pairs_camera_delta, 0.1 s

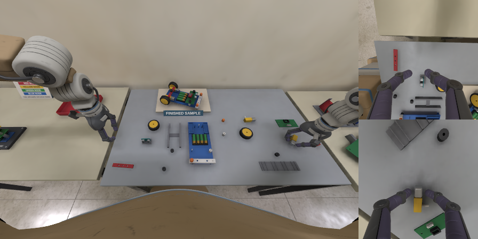R 564 110 599, 0 58 82, -76 -53 38, 28, tips 0 -22 146, 0 22 146. L -268 55 500, 0 57 82, -7 -82 57, 26, tips 0 22 146, 0 -21 147. Base. Head 0 54. Camera 1374, 0 -58 -81

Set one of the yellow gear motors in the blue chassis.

R: position x=+0 y=+1 z=+1 rotation rx=+0.1 ry=+0.0 rz=+0.0 grip=-1 thumb thumb_x=+0 thumb_y=+0 thumb_z=+0 index index_x=+0 index_y=+0 index_z=+0 | L: position x=+0 y=+0 z=+0 rotation rx=+0.0 ry=+0.1 rz=-0.1 grip=-1 thumb thumb_x=+0 thumb_y=+0 thumb_z=+1 index index_x=+0 index_y=+0 index_z=+0 | base forward=+0 left=+0 turn_left=+0.0 | head pan=+0.1 tilt=+0.0
